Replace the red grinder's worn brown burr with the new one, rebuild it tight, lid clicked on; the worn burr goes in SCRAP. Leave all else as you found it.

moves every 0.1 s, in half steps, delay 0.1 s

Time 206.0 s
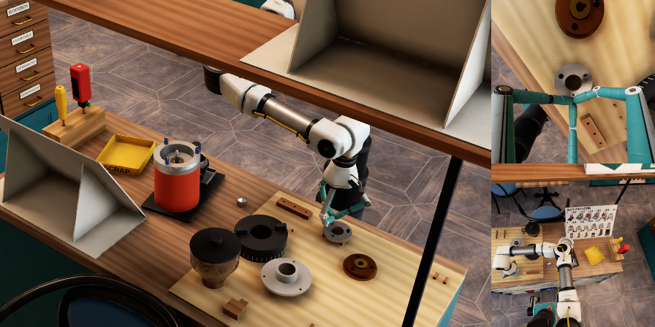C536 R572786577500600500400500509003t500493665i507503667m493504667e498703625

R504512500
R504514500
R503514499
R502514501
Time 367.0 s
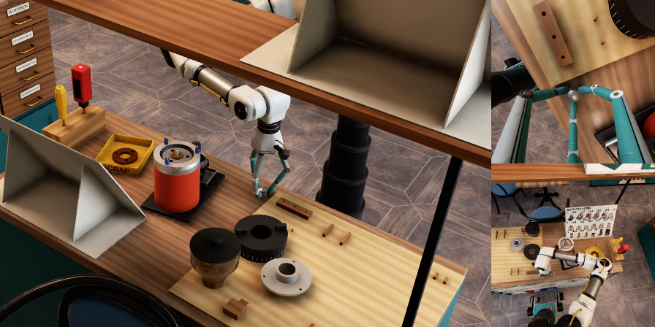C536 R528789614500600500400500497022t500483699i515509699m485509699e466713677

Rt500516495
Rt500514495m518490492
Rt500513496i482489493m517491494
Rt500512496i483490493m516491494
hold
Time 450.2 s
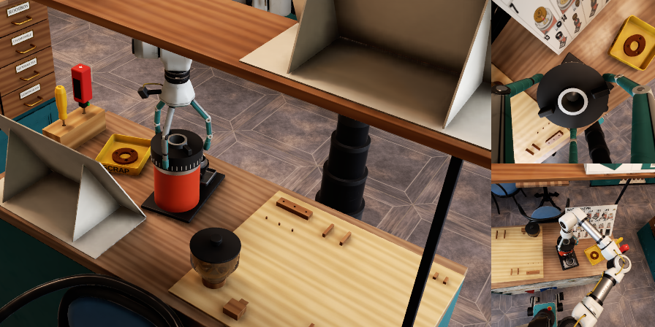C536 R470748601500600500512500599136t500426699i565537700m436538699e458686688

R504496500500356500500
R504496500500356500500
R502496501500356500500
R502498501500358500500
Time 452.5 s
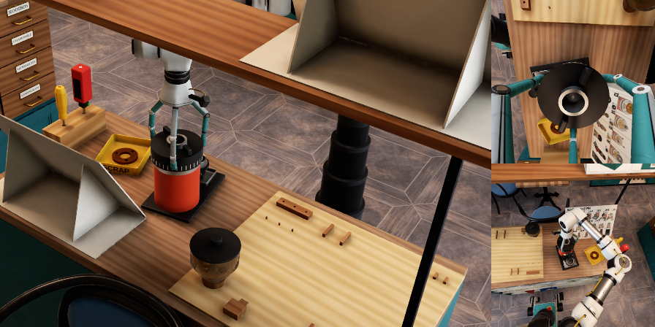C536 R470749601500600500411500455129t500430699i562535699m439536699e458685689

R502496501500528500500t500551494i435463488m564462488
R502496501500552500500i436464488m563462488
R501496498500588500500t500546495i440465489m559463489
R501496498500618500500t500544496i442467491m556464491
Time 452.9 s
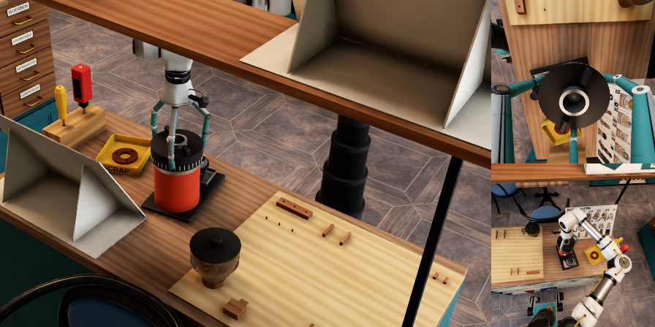C536 R470749601500600500406500465126t500433699i561535700m440536700e458685689

R500496500500640500500t500542497i444469492m554466492
R500496500500650500500t500541498i446470493m552467493e500502506
R502496501500654500500t500540498i448471494m551468494
R501496503500654500500t500539498m550469494
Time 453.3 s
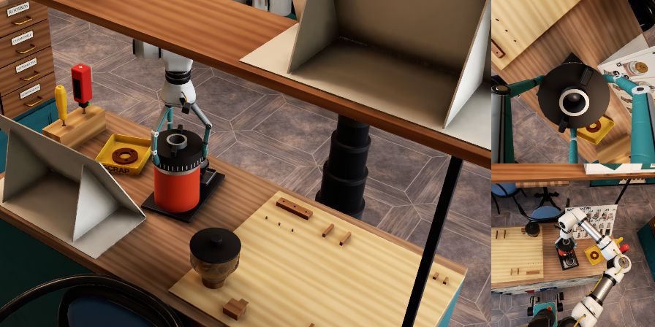C536 R470749601500600500408500539126t500432699i561535700m440536700e458686688

R501498503500656500500
R501496503500656500500
R501496503500656500500
R503496503500654500500e499502508
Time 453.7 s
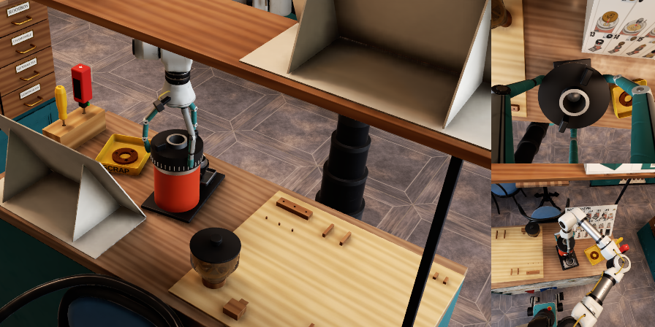C536 R470749601500600500466500594126t500432699i561535700m440536700e458687688

R503496503500654500500
R503496503500654500500
R505496504500654500500
R505496504499654502500
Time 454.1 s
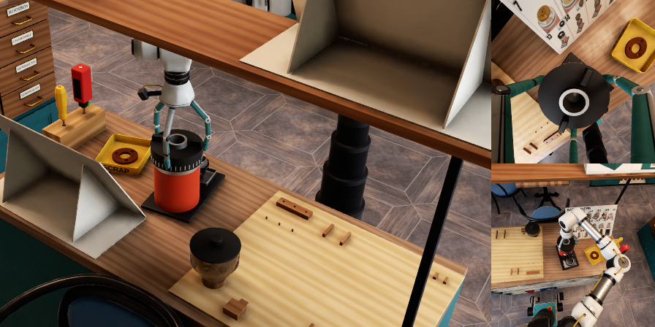C536 R469749600500600500546500589126t500432699i561535700m440536700e458687688

R505496504499654502500
R505496504500654500500
R506496502500654500500i448472493m551468493e499500502
R506496502500656500500
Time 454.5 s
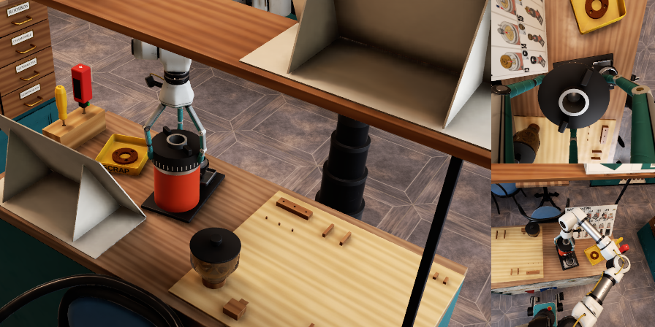C536 R469749601500600500596500528126t500432699i561535700m440536699e458688688

R508496501499656502500
R506496500499654502500i448471494m551470494
R506496500500654500500
R506496500500648500500
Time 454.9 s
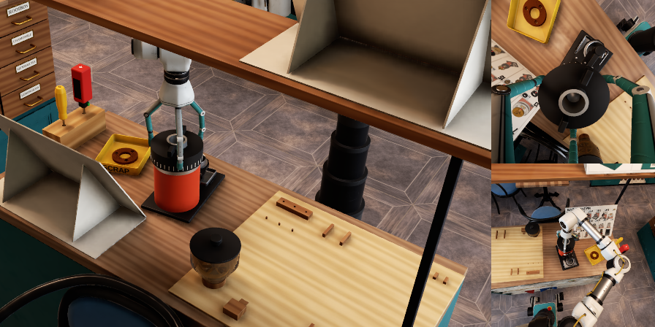C536 R469749601500600500585500448126t500432699i560536700m439536699e458688688

R507496499500616500500
R507496499500578500500
R505496498500542500500
hold
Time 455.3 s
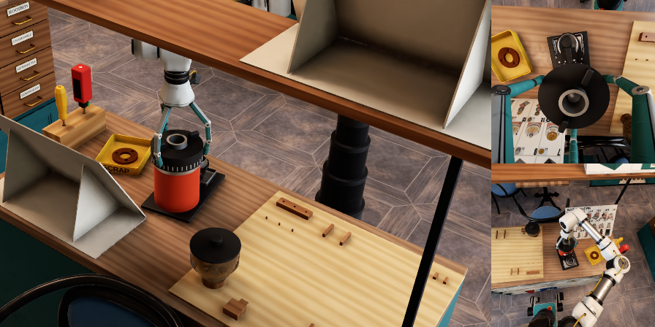C536 R469749601500600500541500409126t500432699i560536700m439536699e458689688

hold
hold
hold
hold
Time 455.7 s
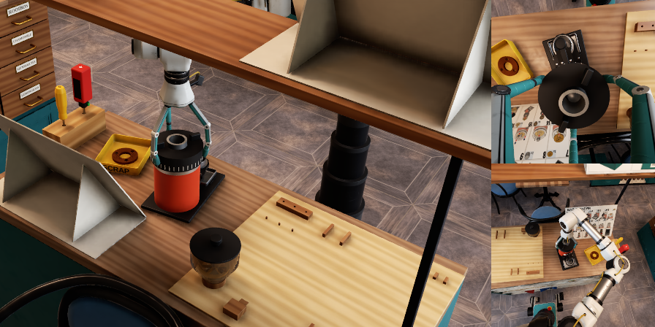C536 R469749601500600500536500407126t500432699i560536700m440536699e458689688

R505496498500498500500t500520500i474486500m526484500
R505496498500496500500t500501500i500500501m500500501
R505496498500494500500t500499500i501500500m499501500
R505496498500490500500t500499500i501501500m499501500
R504496500500474500500t500499500i501501500m499501500
R503496499502450501500t500499500i502501500m499502500
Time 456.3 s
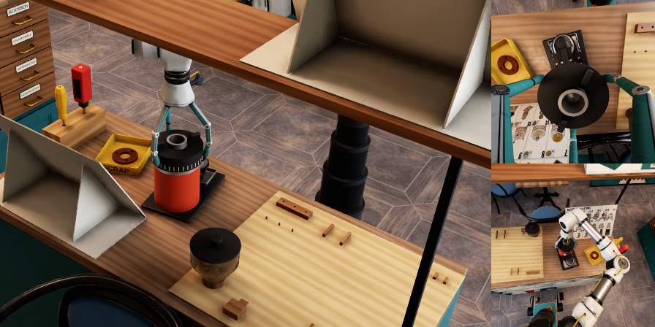C536 R470749601500600500539500408132t500429699i562537700m437537700e458689688

R502498501501418503500t500496501i503501500m497502500
R502498501499390502500t500496501i501500500
R504498502500370500500t500498501m500499500
R504498502500362500500t500501500e499494508
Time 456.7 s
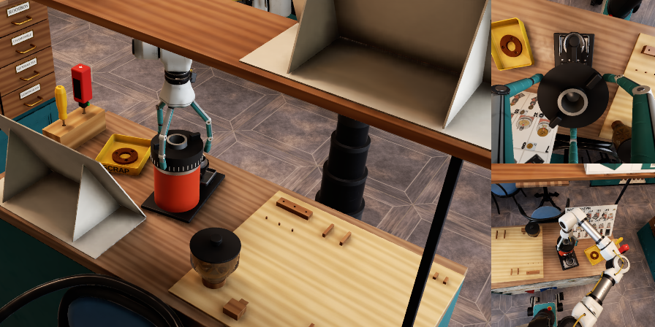C536 R470749601500600500568500427138t500424699i564538700m434539700e458689688

R504498502500358500500
R502498501500358500500
R502498501500358500500
R502496501500358500500
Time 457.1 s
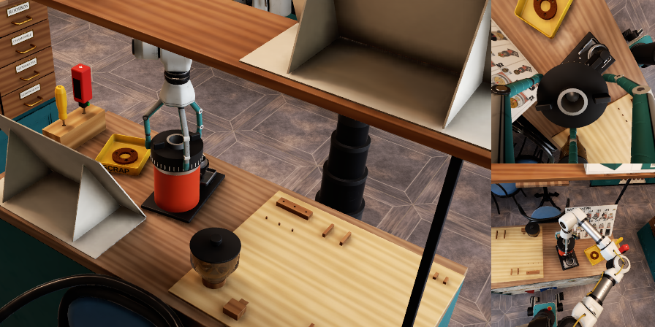C536 R470749601500600500600500492137t500425699i564538700m435538700e458688688

R502496501499356502500
R504496502499356502500
R504496502499356502500
R504498502500358500500e498490504
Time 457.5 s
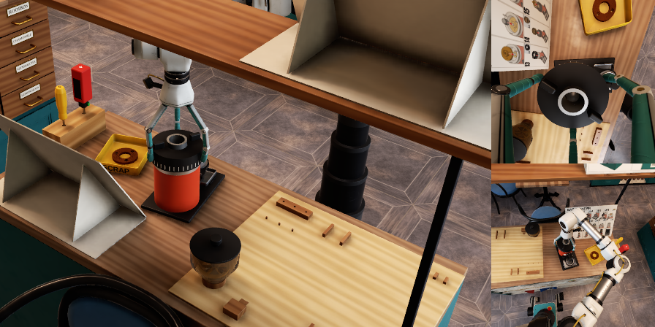C536 R470749601500600500571500571137t500425699i564538700m435538700e458687688

R504498500500358500500
R503498499500358500500
R504498500500356500500
R502496501500356500500
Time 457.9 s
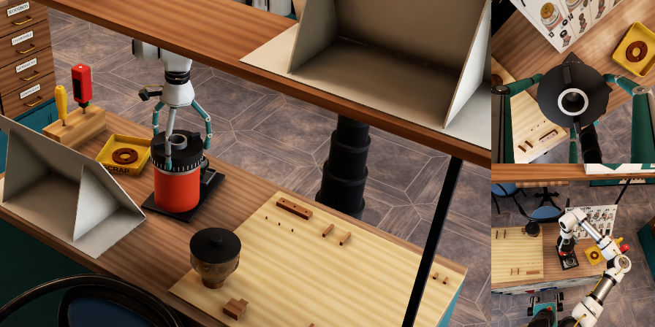C536 R470749601500600500502500600137t500425699i564538700m435538700e458686688

R504496502500356500500
R504496502500358500500
R504498502500358500500
R502498501500358500500
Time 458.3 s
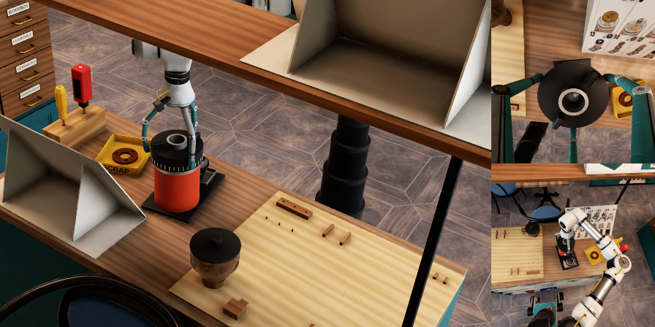C536 R470749601500600500432500573137t500425699i564538700m435538700e458686688

R502498501500356500500
R503498499500356500500
R504498500500356500500e499492502
R504498500500364500500
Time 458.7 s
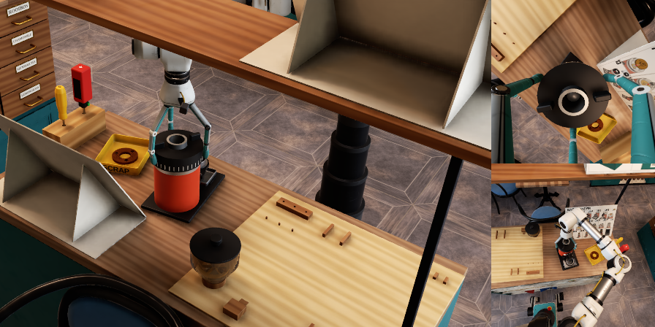C536 R470749601500600500400500505137t500425699i564538700m435538700e458686688

R504496502500400500500
R504496502500442500500
R502496501
hold
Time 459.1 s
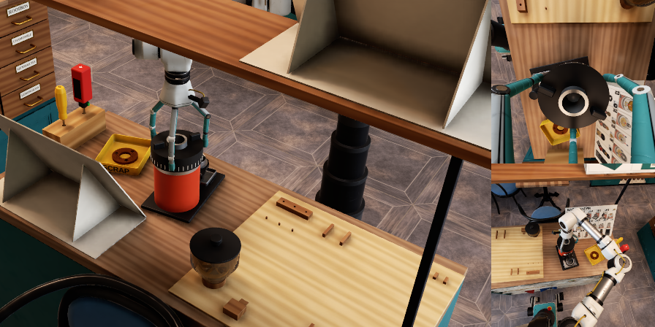C536 R470749601500600500411500455137t500425699i564538700m435538700e458685688

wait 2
Rt500503500i499499500m502499500
R504498502500502500500t500505500i494496500m507496500
R504498502500504500500t500506500i492495500m509495500
R504498502500506500500t500502500i500499500m501499500
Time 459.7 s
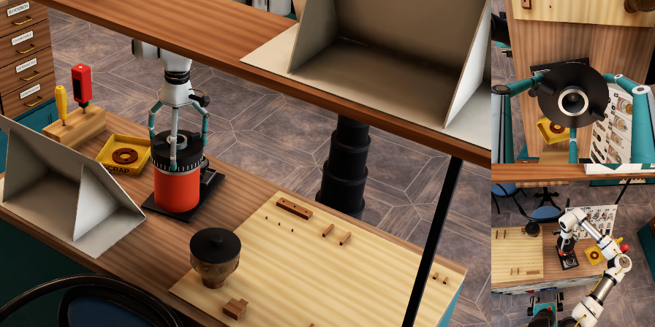C536 R470749601500600500412500453131t500428699i562536700m438536699e458685688

Rt500519501i477487501m523486501
R504498502499508502500t500538499i453474497m546472497
R503498499499526502500t500552494i435464488m563462488
R503498499500552500500
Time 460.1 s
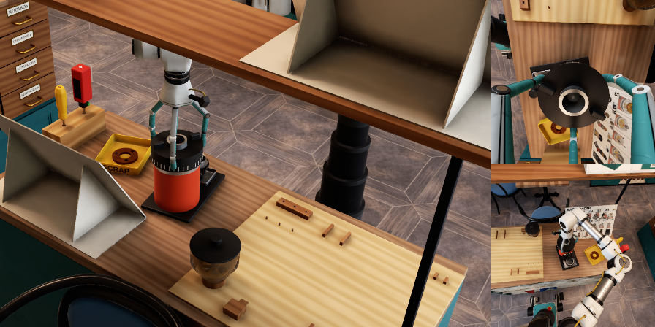C536 R470749601500600500410500456128t500431699i562535700m440536700e458685689

R503498499500588500500t500549495
R500498500500620500500t500547496i439465490m559463490
R500498500500640500500t500545497i442467491m557464491
R500498500500650500500t500544496i443467491m556465491
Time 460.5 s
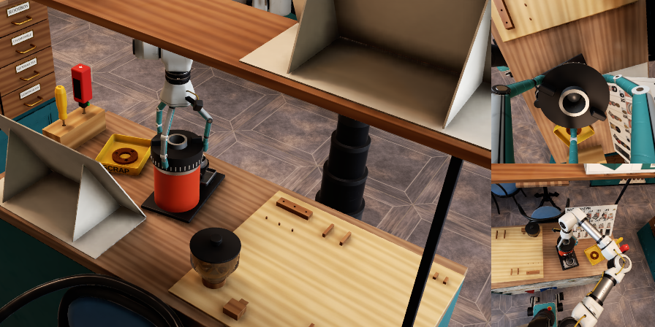C536 R470749601500600500400500500127t500432699i561536700m440536700e458685688

R502498501500652500500t500543497
R501498503500654500500i443468492m555465492
R501498503500654500500e500502506
R501498503500656500500
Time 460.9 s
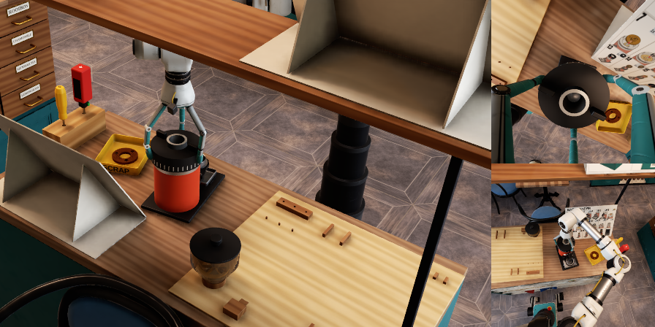C536 R470749601500600500431500572127t500432699i561536700m440536700e458686688

R501498503500656500500
R503498503500654500500
R503498503500654500500
R503498503500654500500
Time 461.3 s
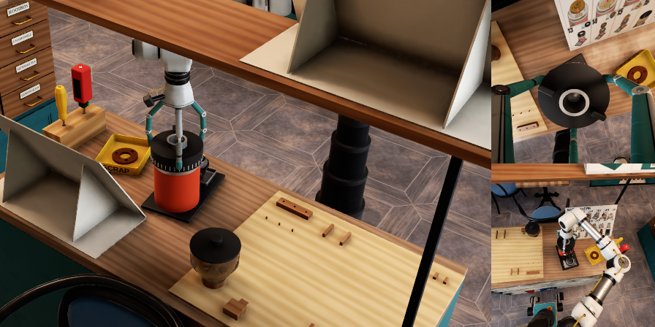C536 R470749600500600500506500600127t500432699i561536700m440536700e458687688

R505498504500654500500e499502502
R505498504500654500500i442469492
R505498504500654500500
R505498504500650500500
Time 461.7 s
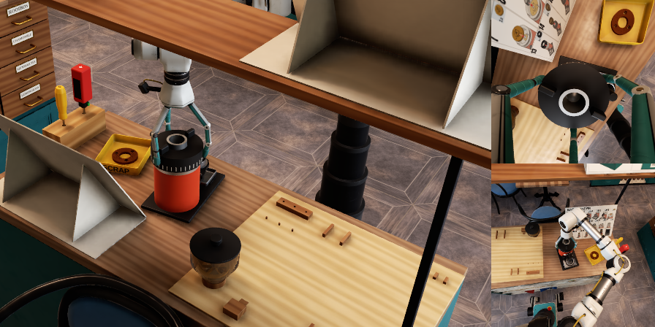C536 R469749601500600500577500564127t500432699i561536700m440536700e458687688

R506498502500626500500
R506498502500600500500
R506498500500576500500
R506498500500566500500
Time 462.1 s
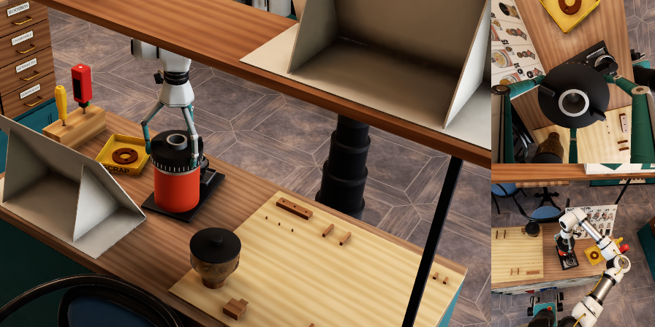C536 R469749601500600500600500503127t500432699i560536700m439536699e458688688

R506498500500562500500
R506498500500560500500
R506498500500560500500
R506498500500560500500
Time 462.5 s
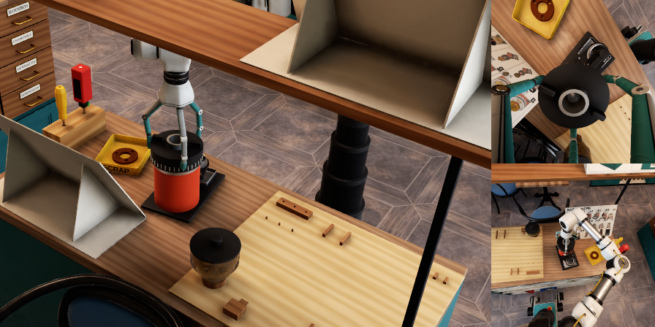C536 R469749601500600500597500474127t500432699i561536700m440536700e458688688

R506498500500560500500
R506498500500558500500
R504496502500496500500t500544497i440471491
Ri440473492m553463492
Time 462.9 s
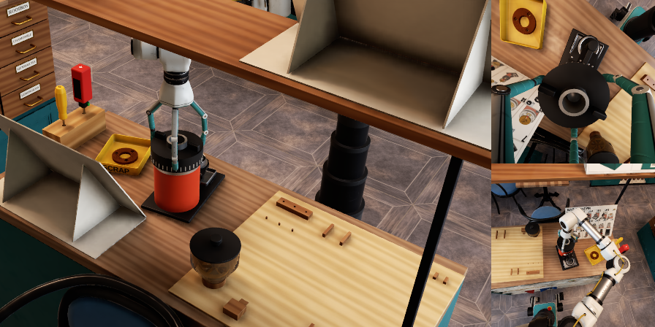C536 R469749601500600500583500445127t500432699i563534700m442538700e458689688

hold
Ri445467492m557468492
Rt500543497i447464492m559471492
R503498499500500500500t500545497i446462491m563470490
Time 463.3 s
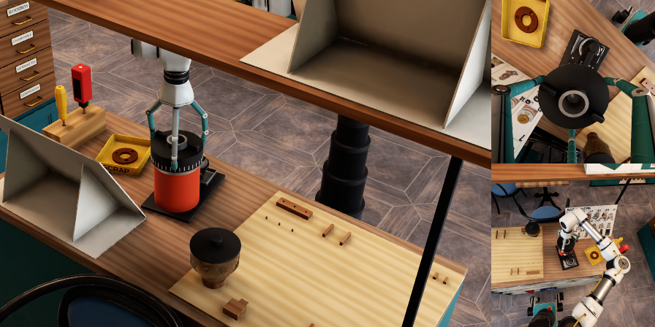C536 R469749601500600500589500454127t500432699i557540700m436533700e458689689

hold
Ri446461491m563470490
hold
Rt500543497i448464492m560471491
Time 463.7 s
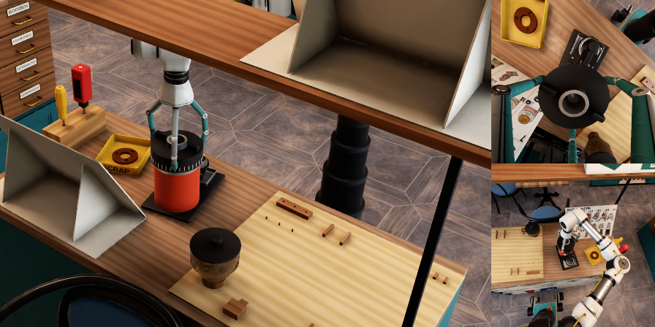C536 R469749601500600500588500452127t500432699i559539700m437535700e458689689

Rt500521500i474482500m529486500
R503496497500494500500t500499500i500501500m499500500
Ri501501500
Rt500499500i501501500m499501500
Rt500499500i501500500m499501500
Rt500498500i502501500m498502500
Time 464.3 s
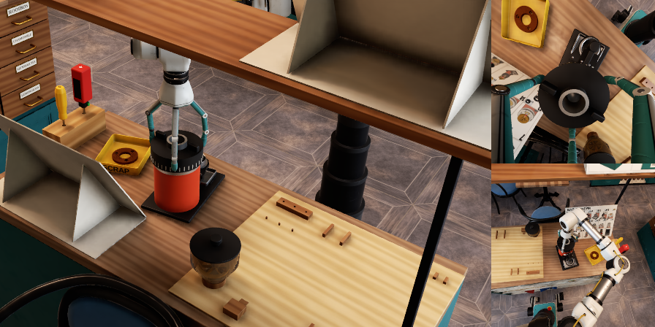C536 R469749601500600500589499454132t500429699i561541700m435535700e458689688

Rt500489500i508502500m493505500
Rt500490501i509501500m495504500
R504498502t500495501i505499500m499502500
Ri500498500
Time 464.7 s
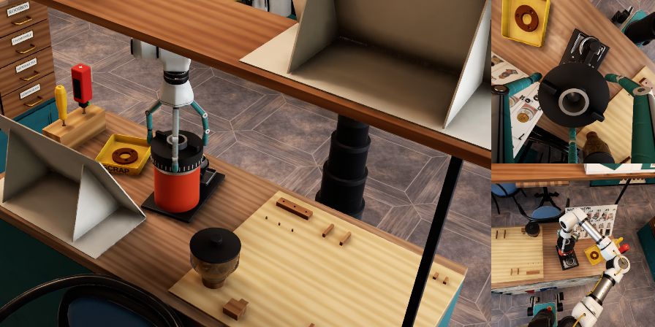C536 R469749601501600500589499454149t500419699i570542700m430539700e458689688

Rt500502500i499498500
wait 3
R504482502
R504460502
R503432499
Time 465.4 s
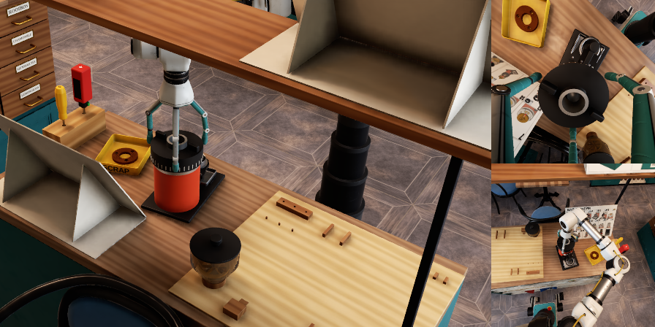C536 R469748601501600500589499454146t500421700i569540700m431539700e458689688

R504410495
R510410480500494500500
R521428459500486500500e506468453
R534454425502476501500e514464422
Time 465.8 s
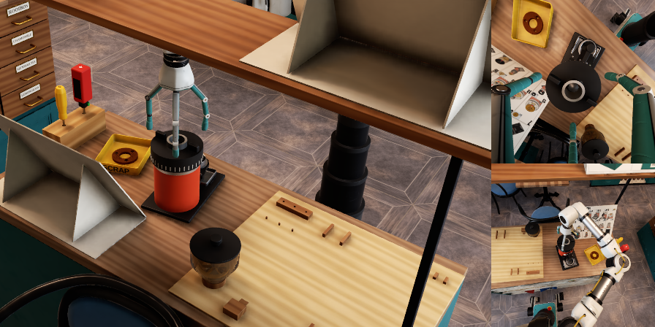C536 R470735599501600499590499457146t500421700i569540700m431539700e458684684

R545478393501466503500e524468398
R556496367501458503500e537474372
R559504354499454502500
R562512348500452500500
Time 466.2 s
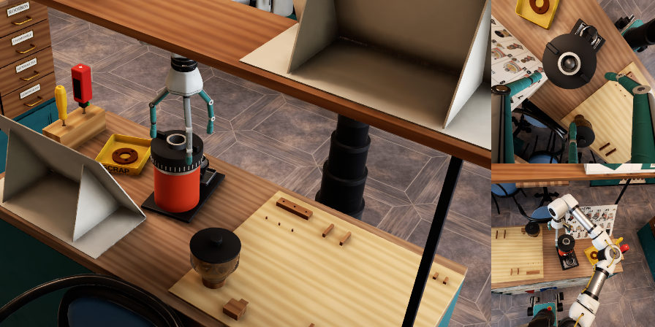C536 R477733580500600501597500475146t500421700i569540700m431539700e463679666

R562516348497452501500
R563530351497452501500
R561542354497452501500
R560554356497454501500
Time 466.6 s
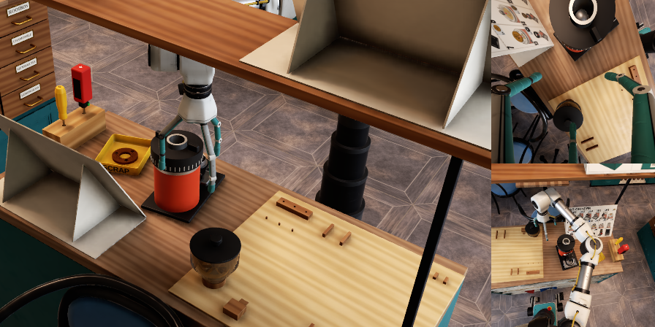C536 R486737557501600501600499501146t500421700i569540700m431539700e475678643

R558560357497454501500
R553560368497458501500
R550556382497462501500
R538550412497472503500
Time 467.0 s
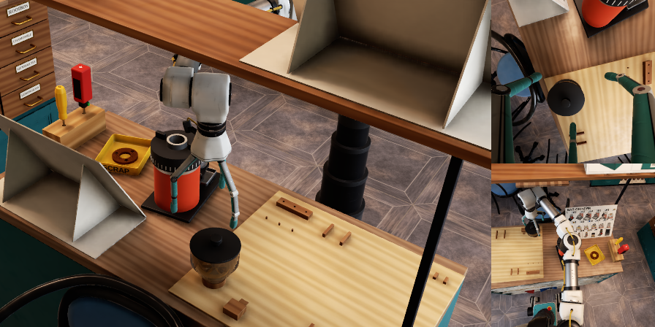C536 R494746535501600501597498524146t500421700i569540700m431539700e494680624

R525544443497482503500
R514534471497490503500
hold
hold
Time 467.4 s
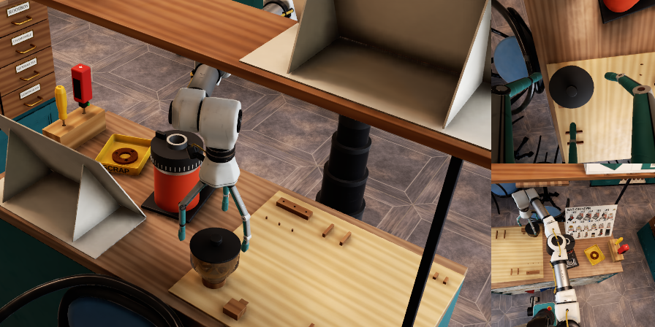C536 R497752528500600500595500532146t500421700i569540700m431539700e504681617

hold
hold
hold
hold
hold
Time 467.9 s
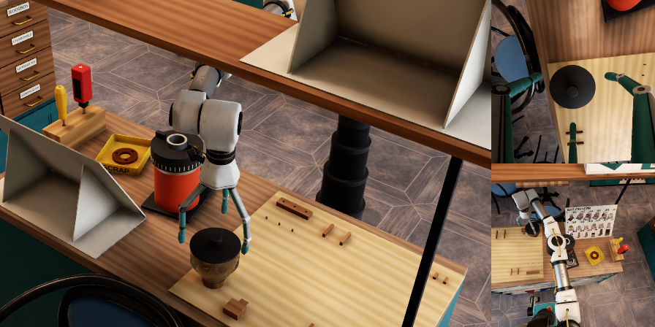C536 R497753527500600500595500533146t500421700i569540700m431539700e504682617

hold
R502512501t500504500i496498500m504498500
R502528501t500511501i487493502m513493502
R500542500t500501500i499500500m501500500
R499550502t500506500i493496500m507496500
R501552503t500497499i504502498m496503498
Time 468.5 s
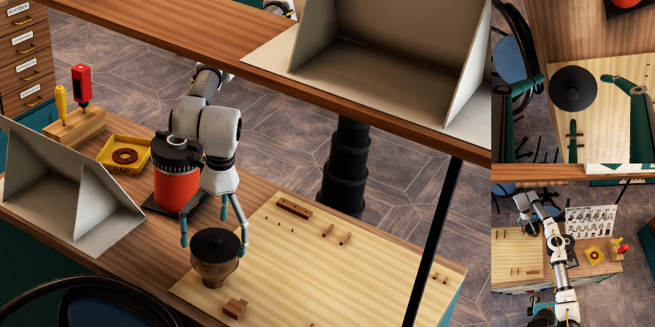C536 R497758527500600500595500533132t500427700i562536700m438536700e505684617

R501552503i503501499m497502499
R503548503
R504542502i502501500
R504528502t500499500
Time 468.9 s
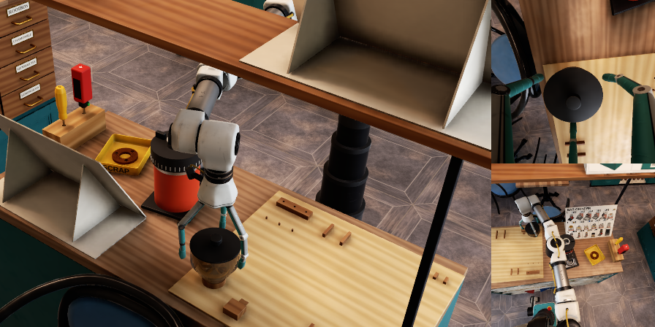C536 R497766527500600500595500533137t500425699i565537699m435538699e506688617

hold
hold
hold
hold
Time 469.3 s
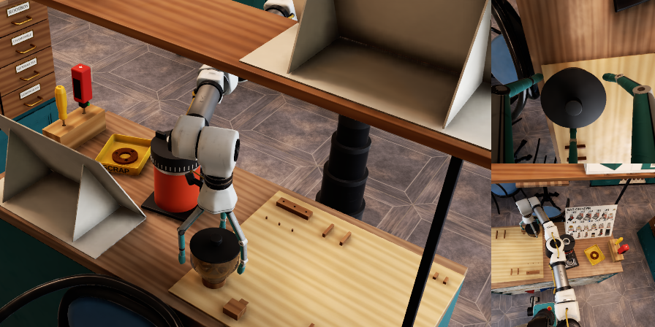C536 R497768527500600500595500533138t500425699i565538700m435538699e506689617

Rt500504500i498499500m502498500
Rt500509500i493496500m507495500
Rt500513500i490494500m511494500
Rt500513500i490494500m511494500
Rt500506500i490494500m510495500
Rt500506500i495498500m505497500
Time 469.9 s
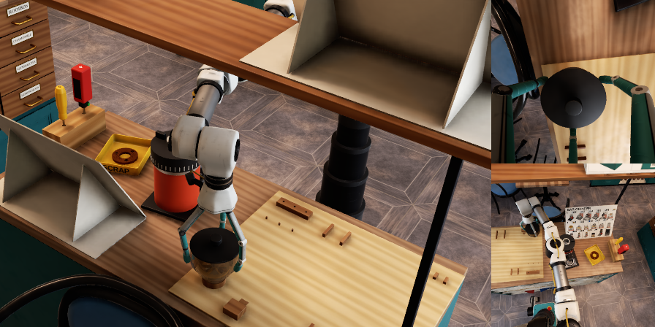C536 R497768527500600500595500533110t500439699i554531699m447531699e506689617

Rt500502500i499499500m502499500
Rt500520499i477487499m523486499
Rt500537495i455474492m545474492
Rt500547492i443467486m557467485
Rt500541494i449470488m551469488
Rt500534496i456473491m544472491
Rt500529497i462477494m538475494
Rt500526498i466480495m533477495
Rt500524498i469481496m531479496
Rt500522499i470482497m529480497
Ri471483497
Rt500522499m528481497
Rt500523498i470482496m531480496
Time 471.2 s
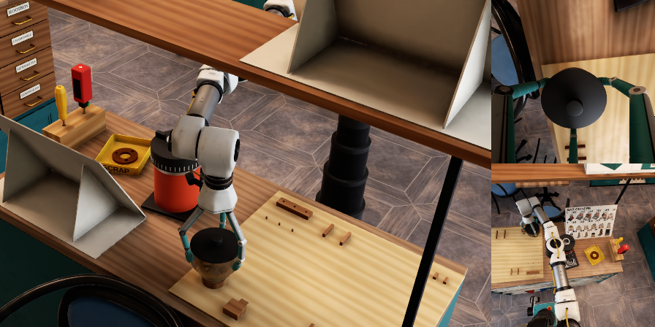C536 R497768527500600500595500533105t500442699i551530699m449530699e506689617

R503492503t500524498i469482496m531479496
R502474505
R500450511
R491422533500506500500
R483402558500510500500
R473390584500514500500
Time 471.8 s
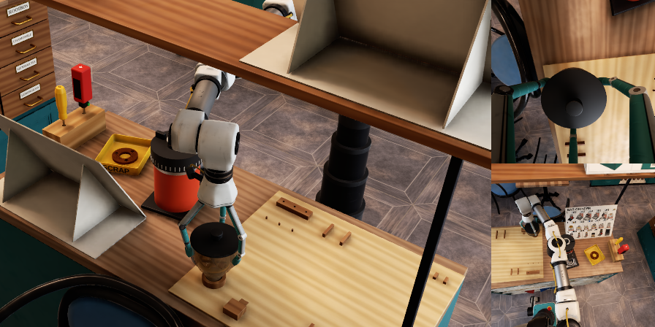C536 R496761529500600500595500531105t500442699i551530700m449530699e499686621

R466386601500516500500i470482496m530480496
R463386608502516501500
R464386611503518499500
R464386611503518499500
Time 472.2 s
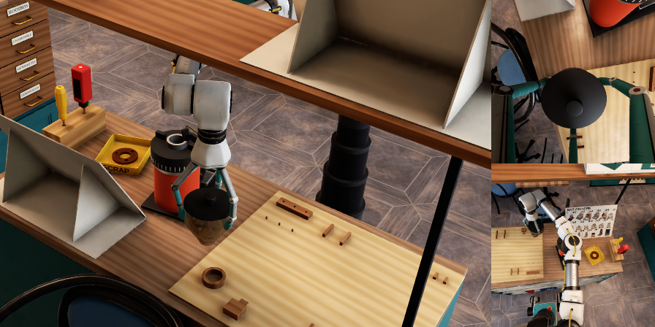C536 R491747542499600499597501525105t500442699i551530699m449530699e485681632

R464386611503518499500
R461388612503518499500
R460394615501518498500
R458412625501520498500t500523499i471482497
